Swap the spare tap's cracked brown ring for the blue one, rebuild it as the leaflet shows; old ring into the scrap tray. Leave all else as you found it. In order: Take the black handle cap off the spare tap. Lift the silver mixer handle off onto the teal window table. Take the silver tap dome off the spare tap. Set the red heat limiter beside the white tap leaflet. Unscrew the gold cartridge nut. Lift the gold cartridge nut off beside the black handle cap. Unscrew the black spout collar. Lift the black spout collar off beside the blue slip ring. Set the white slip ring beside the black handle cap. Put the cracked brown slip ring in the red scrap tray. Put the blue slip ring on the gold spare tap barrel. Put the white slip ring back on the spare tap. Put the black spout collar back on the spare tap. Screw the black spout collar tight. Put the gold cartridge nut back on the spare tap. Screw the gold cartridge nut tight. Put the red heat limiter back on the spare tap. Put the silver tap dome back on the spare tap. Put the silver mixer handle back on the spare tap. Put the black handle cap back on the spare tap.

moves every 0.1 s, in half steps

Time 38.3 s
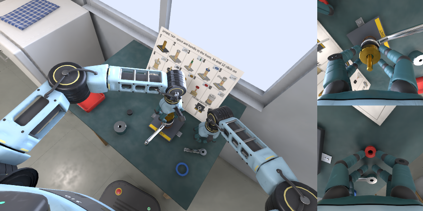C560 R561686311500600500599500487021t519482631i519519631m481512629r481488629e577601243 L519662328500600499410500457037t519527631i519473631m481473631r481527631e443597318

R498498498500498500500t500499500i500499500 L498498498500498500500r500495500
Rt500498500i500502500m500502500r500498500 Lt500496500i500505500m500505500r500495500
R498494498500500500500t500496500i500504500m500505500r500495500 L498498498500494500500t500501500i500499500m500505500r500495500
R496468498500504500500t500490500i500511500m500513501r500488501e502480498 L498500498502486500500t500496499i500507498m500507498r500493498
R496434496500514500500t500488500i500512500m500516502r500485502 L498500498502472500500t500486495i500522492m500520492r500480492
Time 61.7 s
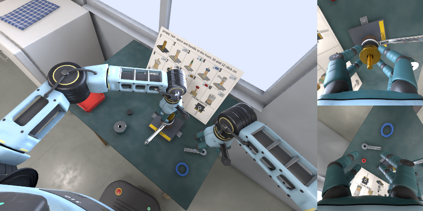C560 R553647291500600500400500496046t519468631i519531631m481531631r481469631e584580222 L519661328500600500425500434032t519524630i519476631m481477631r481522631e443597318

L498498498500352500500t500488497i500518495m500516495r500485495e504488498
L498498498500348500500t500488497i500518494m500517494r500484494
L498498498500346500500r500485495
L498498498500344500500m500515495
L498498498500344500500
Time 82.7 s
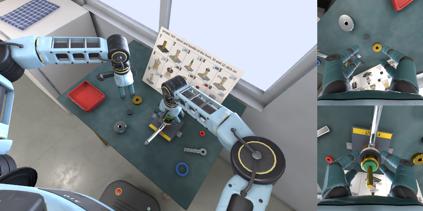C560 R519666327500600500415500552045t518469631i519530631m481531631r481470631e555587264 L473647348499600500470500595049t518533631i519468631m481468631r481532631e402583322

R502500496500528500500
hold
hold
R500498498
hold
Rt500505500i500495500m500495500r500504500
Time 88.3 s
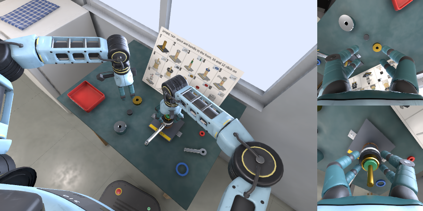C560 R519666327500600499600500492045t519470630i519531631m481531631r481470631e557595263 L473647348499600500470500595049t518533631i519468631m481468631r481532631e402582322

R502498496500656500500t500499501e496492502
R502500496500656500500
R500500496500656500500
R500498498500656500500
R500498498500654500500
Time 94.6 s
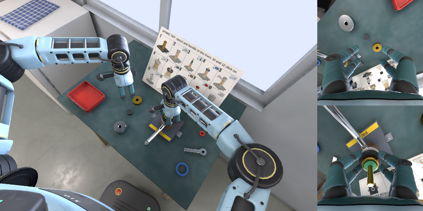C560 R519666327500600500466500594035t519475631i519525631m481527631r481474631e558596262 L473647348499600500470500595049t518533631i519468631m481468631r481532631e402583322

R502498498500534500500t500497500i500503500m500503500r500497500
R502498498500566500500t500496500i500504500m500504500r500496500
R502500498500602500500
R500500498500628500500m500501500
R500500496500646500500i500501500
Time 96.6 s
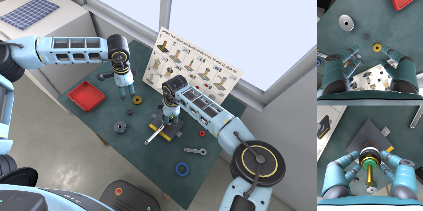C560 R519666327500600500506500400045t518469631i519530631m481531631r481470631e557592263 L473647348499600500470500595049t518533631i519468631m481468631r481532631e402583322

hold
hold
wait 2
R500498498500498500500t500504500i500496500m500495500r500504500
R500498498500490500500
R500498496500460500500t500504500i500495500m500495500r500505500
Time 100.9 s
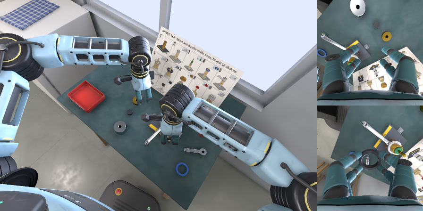C560 R516642298501600502506498600035t519475630i519526631m481524631r481474631e572583247 L492642340499600499470500595049t518533631i519468631m481468631r481532631e416580322

R484560373496540502500 L603500451
R486584387496536502500 L603500451
R488606411498528502500e520540480 L603500451
R491620433498522500500e512546495 L602506453
R493628456e503552508 L588528458
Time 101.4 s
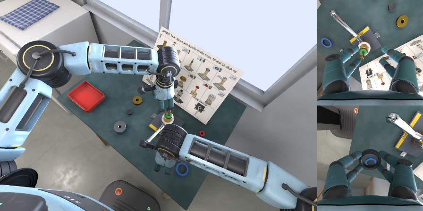C560 R514660280501600501527499596035t519475630i519526631m481524631r481474631e577588241 L512643331499600499470500595049t518533631i519468631m481468631r481532631e436581319

R495626474e498556514 L571554466
R497610486 L544580479
R497588492 L521596488
R498556496 L506592495
L498576498
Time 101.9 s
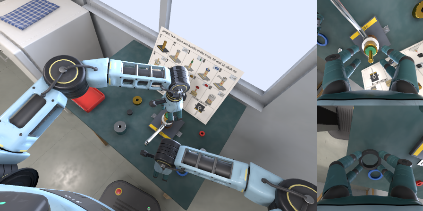C560 R514679277501600500529500596035t519475630i519526631m481524631r481474631e577597244 L520658328499600500470500595049t518533631i519468631m481468631r481532631e446589316

R498510498 L498548498
Rt499506499i501488497m501490498r501512497 L498528498
Ri501488497m501490498r501512497
Ri501488497m501489498r501512497
Ri501488496m501489497r501512497
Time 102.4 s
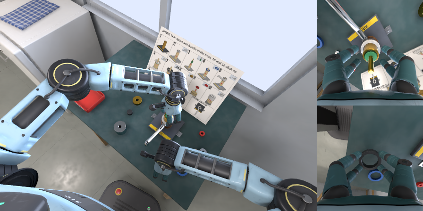C560 R514680277500600500529500596036t518474631i519526631m481525631r481474631e577598244 L520663328499600500470500595049t518533631i519468631m481468631r481532631e446592316

hold
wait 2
L496498498
R496498500
hold
hold
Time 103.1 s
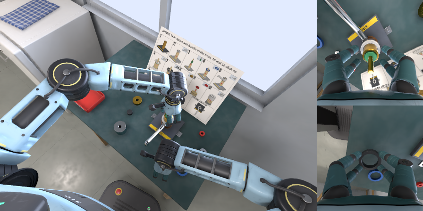C560 R514680278500600500529500596036t518474631i519526630m481525631r481474631e576598244 L520663328499600500470500595049t518533631i519468631m481468631r481532631e446592316

hold
hold
R496516500 L496514500
R496530502 L494530501
R496538502 L494538501
R496532502 L496534500
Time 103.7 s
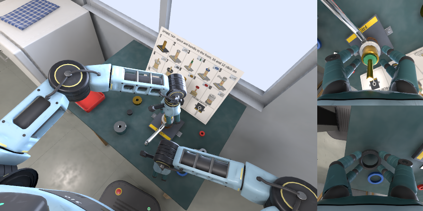C560 R513683278500600500529500596036t518474631i519526630m481525631r481474631e576600245 L519667328499600500470500595049t518533631i519468631m481468631r481532631e446593316

R498522498 L496522498
R498510498
hold
L498500498
hold
hold
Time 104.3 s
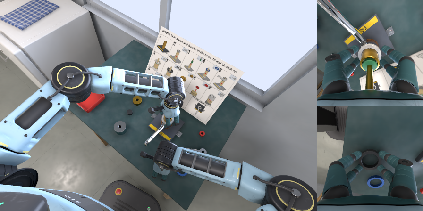C560 R513686278500600500529500596036t518474631i519526630m481525631r481474631e575601245 L519670328499600500470500595049t518533631i519468631m481468631r481532631e446595316

Rt500505499i501491498m501492498r501509498 Lt500495500i500505500m500505500r500495500
Rt500502499i500497499m500497499r500503499 L498500498500498498500
Rt500499500i500501500m500501500r500499500 Lt500495500i500505500m500505500
Rt500497500i500503500m500503500r500497500 L498498498500500500500t500499500i500505500m500505500r500495500
Rt500495500i500505500m500505500r500495500 Lt500501500i500501500m500499500
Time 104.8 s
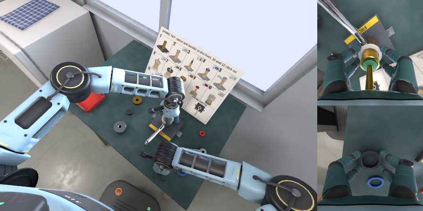C560 R513686278500600500529500596040t518472631i519528631m481527631r481472631e575601245 L519670328500600500470500595041t518529631i519472631m481472631r481528631e446595316

R498494498t500490500i500510500m500511500r500490500 L498494498t500498499i500504499m500504499
R498468498t500492500i500507500m500509500r500492500 L498466498t500493499i500509498m500509498r500492498
R498436498t500496500m500506500r500495500 L498430498t500490498i500514496m500515496r500487496
R498398500500502500500m500502500 L498388500m500514497r500486497
R498370502500506502500 L492362501500502500500t500492499
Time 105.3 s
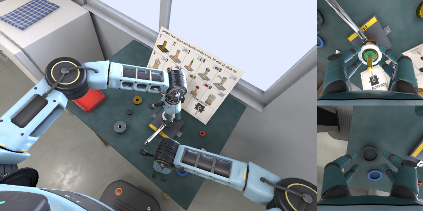C560 R513676278500600501529499596056t518464631i519536631m481536631r481464631e576598244 L519659328500600500470500595038t518527630i519473631m481473631r481526631e445591316

R499354512500518504500e508432477 L469364509500506500500r500488497
R503350526501534506500e507432475 L442384518500514500500
R504360552503564510500e500440484 L405424532500522500500
R504374576507592513500e497450490 L380458543500528500500
R506400596514616515500e490462503 L362484549498532500500
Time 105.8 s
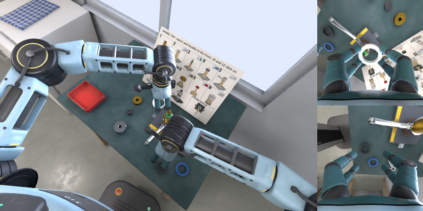C560 R514649287495600504560500580056t518464631i519536631m481536631r481464631e578586240 L505641333500600501481499598038t519527631i519474631m481473631r481526631e432580320

R508424608518632516500e483468514 L355494552498534500500
R508450614522642514500 L353500552498534502500
R508470616525644509500 L353504552500534502500
R506484616528646503500 L356514550500534502500
R506498616528644499500 L358528549500534502500
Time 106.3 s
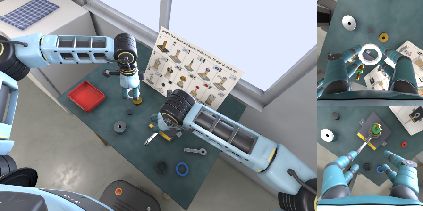C560 R516641309501598521600499498056t518464631i519536631m481536631r481464631e573580245 L478642343501600500503500600038t519527631i519474631m481473631r481526631e406581322

R504524608528634495500 L368552544498532502500
R504554594523618491500 L382578541500528502500e416536487
R503584564517582492500e437524565 L405604532500522502500e439540490
R504602536 L430622524500516502500
R503598512 L455634513500510502500
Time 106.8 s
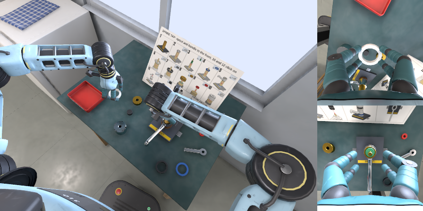C560 R517653324520595525580499440056t518464631i519536631m481536631r481464631e560582258 L458659351500600500520500598038t519527631i519474631m481473631r481526631e390588320

R504584502 L474634505
R502556496 L488620499
R500532498 L496596496502502500500
R500514496502500500500 L498562496
hold
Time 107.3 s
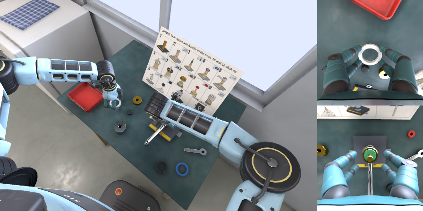C560 R517663324521594527579500439056t518464631i519536631m481536631r481464631e559587260 L455680351499600500522501598038t519527631i519474631m481473631r481526631e391596321

hold
hold
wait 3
R502498498 L504498498
R504498496
hold
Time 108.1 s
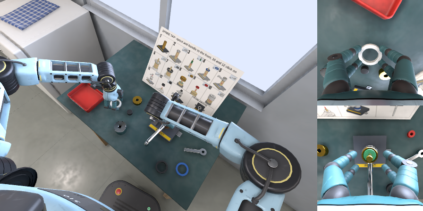C560 R517663324521594527579500439056t518464631i519536631m481536631r481464631e559587260 L456680351500600500522500598038t519527631i519474631m481473631r481526631e391597321

hold
hold
hold
R500520500 L502508496
R498540502 L502518496
R498558500 L502524496
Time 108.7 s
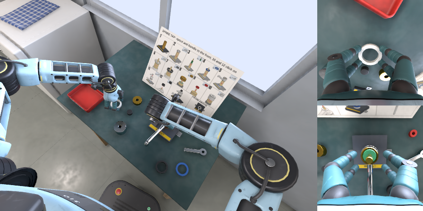C560 R517666324521594527579500439056t518464631i519536631m481536631r481464631e559588261 L456682351500600500522500598038t519527631i519474631m481473631r481526631e392597321

R500560500 L500524498
R500554498 L500520498
R500540498 L500516498
R500526496
hold
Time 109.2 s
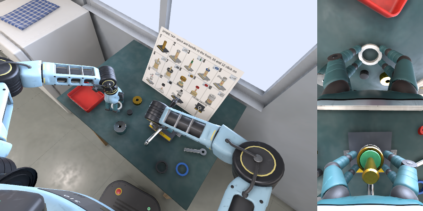C560 R517675325521594527579500439056t518464631i519536631m481536631r481464631e558593262 L456686351500600500522500598038t519527631i519474631m481473631r481526631e393599322

L500502498
hold
hold
hold
Rt500506500i500494500m500494500r500506500 Lt500494498i501509498m501509498r501490497
R502498498500498500500t500512500i500488500m500488500r500512500 Lt500498499i500503499m500503499r500497499
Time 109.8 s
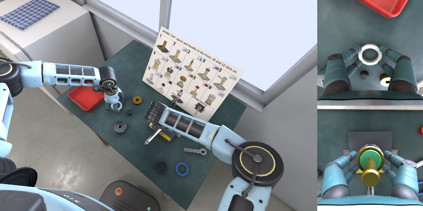C560 R517675325521594527579500439050t518467631i519533631m481534631r481466631e558594262 L456686351500600500522500598038t519527631i519473631m481473631r481526631e393599322

Rt500512500i500488500m500488500r500512500 Lt500501500i500499500m500499500r500501500
R502498498500500500500t500505501i500496501m500488500r500512500 Lt500503500i500497500m500497500r500503500
Rt500498500i500501500m500488500r500512500 Lt500505500i500495500m500495500r500505500
Rt500502499i500498499m500494500r500506500 L502494496t500511500i500489500m500489500r500512500
Rt500512496i500482495m500488495r500512495 L502476496t500509500m500491500r500510500
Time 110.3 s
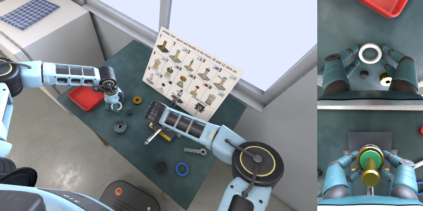C560 R517675325521594527579500439045t518470631i519531631m481518631r481482631e558594262 L456686351500600500522500598055t519536631i519465631m481465631r481535631e393599322

Rt500523493i500468489m500476488r500523488e500502500 L502450496t500505500i500494500m500494500r500506500e494476499
Rt500529489i500459482m500469481r500531481 L500420498e487464495
R500496496m500471483r500527484 L500394498
R500486496496500502500 L504380496
R500470496494500505500 L509374493498498498500
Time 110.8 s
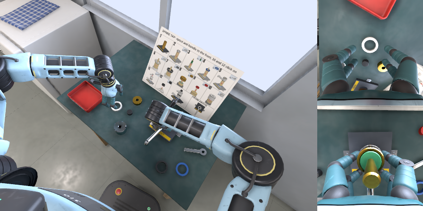C560 R517675325521594526579499439040t519473630i519529631m481515629r481487628e558594262 L456669351500600501522499598061t519539631i519462631m481462631r481538631e389593321

R502448496494500505500 L519374490497494494500
R502428496t500522494i500467488m500479490r500519491 L533376484497490490500
R502404496t500521494i500469489m500480490r500518491e505452489 L550386479496486484500
R502386496t500520494i500471490m500482491r500516492e506444485 L567398473496482480500
R500372496t500523493i500467488m500479489r500520490e504440483 L583418467495478474500
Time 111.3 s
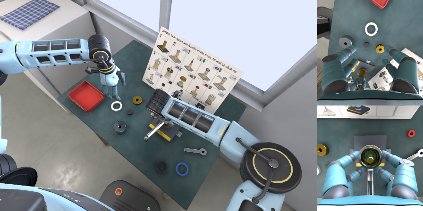C560 R517659325519595524579500439041t519472630i519529631m481515629r481486629e560587260 L464647349509600499514500599061t519539631i519462631m481462631r481538631e389586319

R504368496t500525491i500463484m500475486r500523487e506442479 L595436464497476470500
R525374493t500527490i500460482m500472484r500526485e515448470 L602458461497474468500e531486507
R555386492 L604474461499472468500
R593412488 L606486460499472468500
R623438485 L606492458500472466500
